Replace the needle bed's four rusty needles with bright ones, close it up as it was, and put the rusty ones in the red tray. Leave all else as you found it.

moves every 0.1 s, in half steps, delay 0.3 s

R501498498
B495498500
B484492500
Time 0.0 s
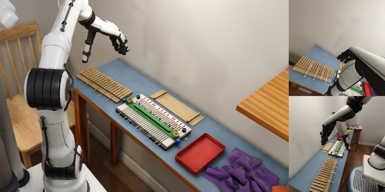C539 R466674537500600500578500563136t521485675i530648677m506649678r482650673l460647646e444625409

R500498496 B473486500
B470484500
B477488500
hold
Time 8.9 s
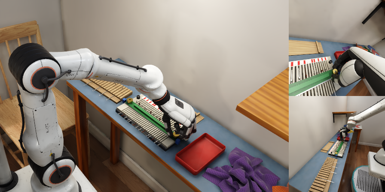C539 R545719472500600500600500495020t521544677i534585679m509585679r486557594l470556585e437611411

Rt504537486i497481493m499484492r500500496
Rt503532488i497483494m499485493r500500496l501501496
Rr500500496l501501496
Rr500501496
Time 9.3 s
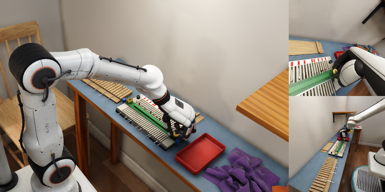C539 R545720472500600500600500495015t521547676i534584678m509584677r486557591l470556582e437611411

R501498498500490500500t504532488r500501496l500501497
R501498498500474500500r500501496l500501497
R500500500500460500500t504534487i496482493m499485493r500501496l500501497
R500500500502456501500t505538484i496480492m499483492r500501496l500501497
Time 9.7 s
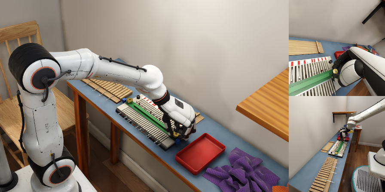C539 R545720472500600500600500495015t521547676i534584678m509584677r486557587l470557578e437611411

R499498497502460501500t506542481i495478491m499481491r499501497l500501497
R499498497502464501500t506544480i495477490m499480490r499502498
R500498500500468500500
R501498498500480500500r500502499
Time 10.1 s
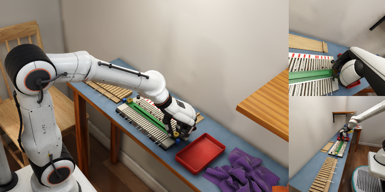C539 R545720472500600500597500525014t521548676i535583678m508584677r486558581l469559574e434612410

hold
hold
hold
Rt503525491i497486495m500489495
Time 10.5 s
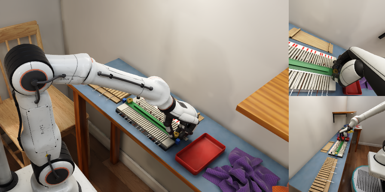C539 R545720472500600499591500542014t521548676i534584678m507583677r486560580l469559572e434612410

R500498500500498500500t500502500i500499500m500499500
Rt500499500i500501500m500501500
R501498498500500500500t500499500i500502500m500501500
R499492497t500499499i500502499m500502499
R498484499t500499499i500502499m500502499
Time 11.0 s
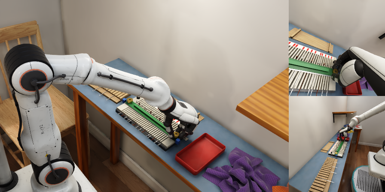C539 R545719472500600500590500543017t521546677i534585678m507584678r486561580l469559572e434612410

R500478500t500495500i500506500m500507500r500498503l500499502
R500478500500504500500m501506501r500497509l501497508
R498486499500516500500t500497501r500499507l500499506
R498496499500528500500r500499504l500499503
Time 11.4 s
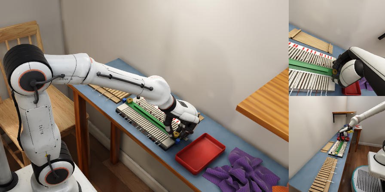C539 R545717472500600500591500543021t521545676i534587678m507586677r486560580l469559572e433612409

R500500500500534500500r500500503l500500502
R500498500500536500500m501501500l501500503
R500498500498536499500r499501504l500501504
R500500500498534499500r500500503l500500502
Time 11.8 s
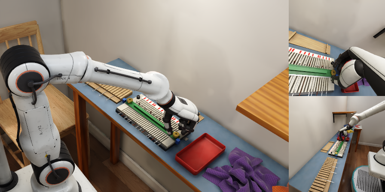C539 R545715472500600500596500528030t521540677i534593678m508592678r486558587l469557579e432612408

R500500500498546499500r500500503l500500502
R500500500497564501500r500499502l501499501
R501500503498574499500r500499502l501499501
R501500503498584499500l501499501
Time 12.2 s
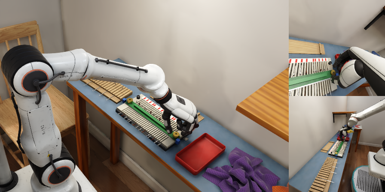C539 R545715472500600501600500505030t521541677i534593678m509593678r486558591l469557582e434612409

R501500503499596502500l501499501
R499502502498600504500
R499504502498606504500
R499502502498594504500
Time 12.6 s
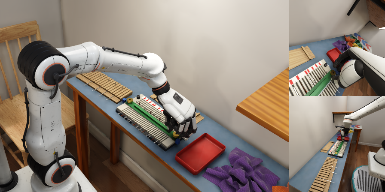C539 R545714472501600501582500443030t521541677i534593678m509593678r486557594l470556584e448612421

R500502500498556504500
R498502499
hold
hold
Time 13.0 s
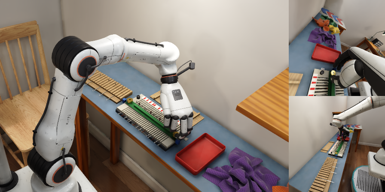C539 R546714472501600500525500403030t521541677i534593678m509593678r486557594l470555584e462617435

hold
hold
hold
R499498497
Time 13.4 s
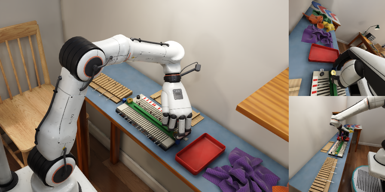C539 R545715472500600500523500403030t521541677i534593678m509593678r486557594l470555584e462618435

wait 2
R499500497500550500500t500502500i500498500m500499500
R499502497500600500500t500507500i500493500m500493500
R502504501500614500500t500506500i500489500m500489500
R501502498499616502500t500505500i499494500m500495500
R501500498501618503500t500505500i499495500m500495500
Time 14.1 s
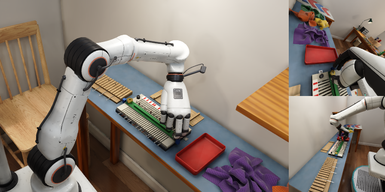C539 R545715472500600500497500400029t521542677i534592678m509592678r486557594l470555584e465619437

R502500496502614501500t500501500m500499500
R502498496502606501500t501509497i499494498m499494498r500500498l500500499
R500498496502598501500t500502500i500499500m500499500r500500499l500500501
R500504496502574501500t501508498i500496499m500497499r500500498l500500499
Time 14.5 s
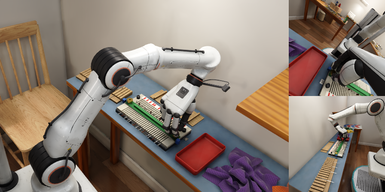C539 R545715472501600499420500440013t521549677i533583678m509583678r486557594l470555584e482629442

R499514497504534502500t501513496i499494498m500495498r500500496l501501497
R498516499504486500500t499498501i501501500m500501501r500500501l501500500
R498510499503438499500t499494502i501504501l500500502
R498508499500408500500t499493502i501505501m500506503
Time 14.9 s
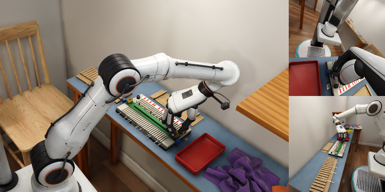C539 R545717472499600499400499498000t522557675i533577677m509578676r486557592l470556583e488630436

R499508502498392499500t499492502m500507504l500500501
R499508502498384499500t498491502m500509504
R497508501498380499500t498490503i500499500m501509505
R496508498497384501500i500499500m501510505
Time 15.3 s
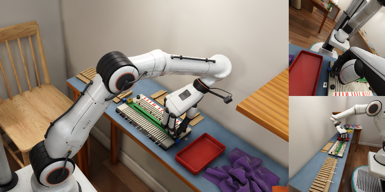C539 R545717472500600501418501442001t522557675i534582678m508576675r486557594l470556585e484629441

R496508498496382498500t499495501m501512506
R496506498498384499500t500501499m501513507
R497506497498386499500t501504499m501514508
R497508497498386499500t501505499m501515508
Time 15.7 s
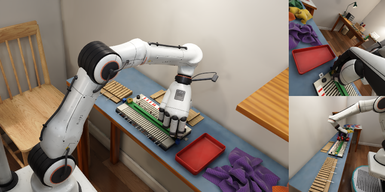C539 R545717472499600501483501401010t521547678i534582678m508576674r486557594l470555585e473624441

R497508497499394497500m501516508
R498508495501396498500m502517509
R498510495501404498500m502518509
R498510495501410498500m502519509
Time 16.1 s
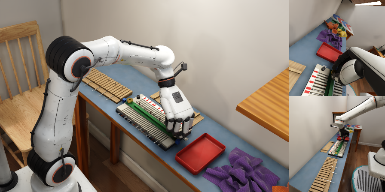C539 R545717472499600500571500430007t521550677i534582678m508577675r486557594l470555585e451613425

R498510495503420499500m501519508
R500502496503448499500m501520508
R500492496501486498500m501520508
R502494496500528500500
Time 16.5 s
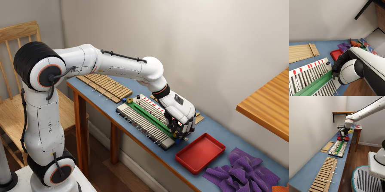C539 R545716472499600500600501490007t521551677i534582678m509578677r486557594l470555585e438611411

R500496500501562498500m499494497
R499498502501580498500m499486494
R502498501498588499500m499486494
R502500501497598501500
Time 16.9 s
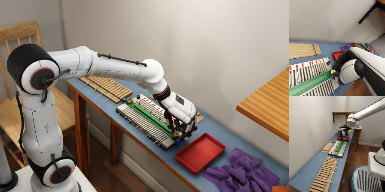C539 R545715472500600500597500474016t521551677i534582678m510596684r486557594l470555585e439611413

R501502503499604502500m500497499
R499502502499608502500
R502502501498612504500
R502502501498616504500
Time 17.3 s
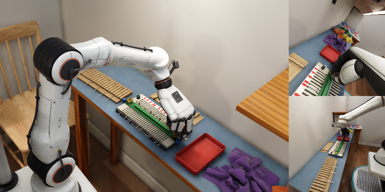C539 R545715472501600501564500423009t522551677i534582678m509583678r486557594l470555585e449613423

R500502500498614504500
R501500498499616502500
R503500497501616503500
R501500498501614503500
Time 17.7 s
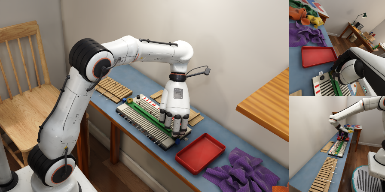C539 R545715472501600500473500404009t522552677i534582678m509582678r486557594l470555585e472623441

R501500498502612501500
R499498497502602501500
R500498496504586502500
R500496496504550500500
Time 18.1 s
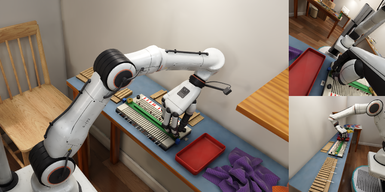C539 R545715472501600499414500450009t522552677i534582678m509582678r486557594l470555585e484630442

R499496497
hold
hold
R498510499
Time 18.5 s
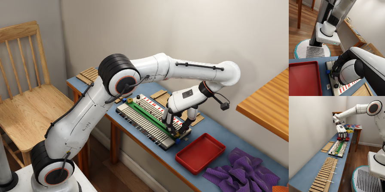C539 R545715472500600499400500499009t522552677i534582678m509582678r486557594l470555585e487629435

R498518499500494500500
R497514501500460500500
R500510500500422500500
R500510500498400499500m500503502
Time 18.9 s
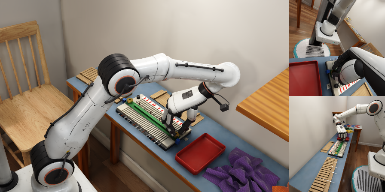C539 R545716472500600500400500497008t522552677i534582678m509580677r486557594l470555585e487629436

R500508500498388499500m500505503
R499508497498382499500m501506504
R499508497496384498500m501507505
R499508497496382498500t499500500m501509505
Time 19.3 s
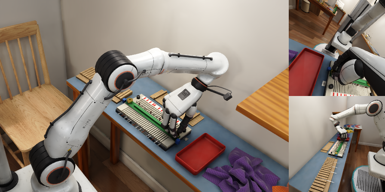C539 R545717472500600502419501441006t522552677i534582678m508577675r486557594l470555585e485630441

R501508498496384498500m501510506
R501508498498386499500m501511506
R501508498499386497500i499499500m501512506
R499508497501388498500m501513507
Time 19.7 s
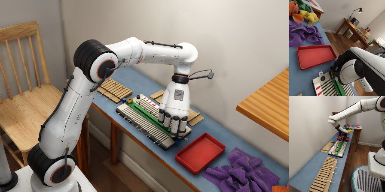C539 R545717472499600501504501400006t522552677i534582678m508577675r486557594l470555585e467620438

R499508497501392498500t499500500
R499510497501398498500m502514507
R499510497501408498500m502515507
R498510499501414498500m502516508
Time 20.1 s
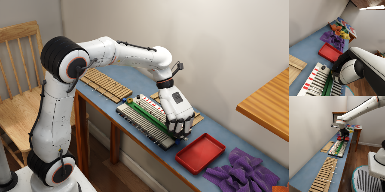C539 R545716472499600500578501437006t521551677i533581678m509577676r486557594l470555585e449612422

R498504499503432499500t501500500m501516508
R498494499503466499500i501499500m501517508
R501492498503508499500i501500500
R501496498501548498500
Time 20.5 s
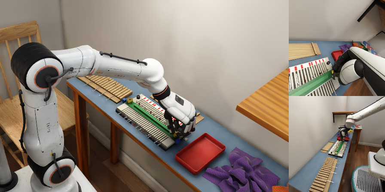C539 R545716472499600499600501495007t520551677i533581678m509580678r486557594l470555585e437611411

R502496501501572498500i500501500m499492496
R501498503500584500500m499488494
R502500501497594501500m499489495
R501502503497602501500
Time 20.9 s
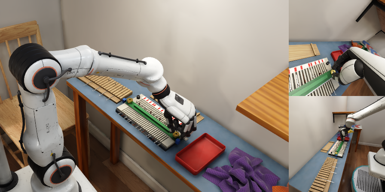C539 R545715472500600501595500468014t521552677i534581678m510593683r486557594l470555585e440611414

R501502503497608501500m500498499
R500502500497612501500
R500502500499612502500
R502502501499614502500
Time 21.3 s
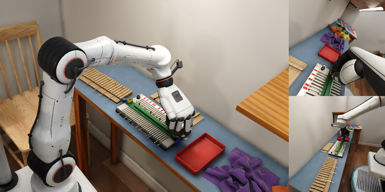C539 R545715472501600501547500411009t521551677i534582678m509582678r486557594l470555585e456615430

R503500499498614504500
R501502498501616503500
R501502498501620503500
R501500498501616503500
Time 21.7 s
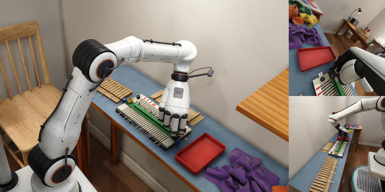C539 R545715472501600499463500407009t521551677i534582678m509582678r486557594l470555585e474624442

R502498496502606501500
R500496496504596502500
R499504497504570502500
R499514497
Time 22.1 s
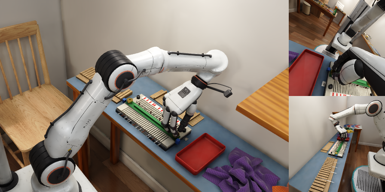C539 R546715472501600498405500467009t521551677i534582678m509582678r486557594l470555585e486630439

R498516499503480499500
R500510500503434499500
R500508500501408498500m500502502
R500508500498392499500m500504503
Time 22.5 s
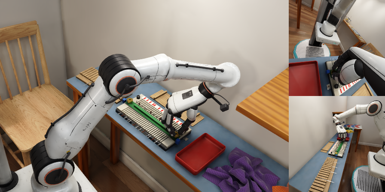C539 R545716472500600500400500491008t521551677i534582678m509580676r486557594l470555585e488630436

R498508499498384499500m501505504
R499508497498382499500m501506505
R499508497496382498500t499500500m501507505
R501508498496380498500i500499500m501509506
